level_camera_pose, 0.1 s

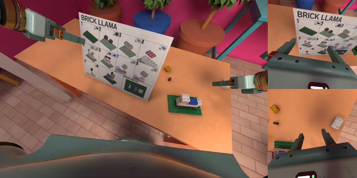R 424 364 226, -11 88 46, 99 5 13, 62. L -236 198 336, 41 71 57, 81 0 -58, 110. Base. Camera 450, 0 88 47, 100 0 0
R606591306489588546599505513062 L441550334541571557581500442110 B500500500

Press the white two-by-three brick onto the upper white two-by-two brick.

R616594310504589545599503485062
